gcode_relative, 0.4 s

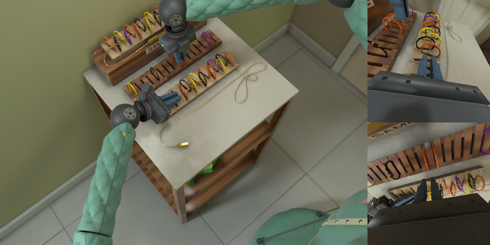R 852 1 84, -12 1 -99, -10 -99 0, 11. L 774 96 36, -5 -90 -42, -100 5 0, 10. Camera 337 422 1017, 32 -26 -91, -67 -74 -2

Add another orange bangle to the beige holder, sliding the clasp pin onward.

T1 G91 G1 X37.0 Y-28.4 Z-4.6 A1.3 B6.9 C2.5 S11.3
T2 G91 G1 X0.0 Y-0.5 Z0.0 A0.0 B0.0 C0.0 S9.8
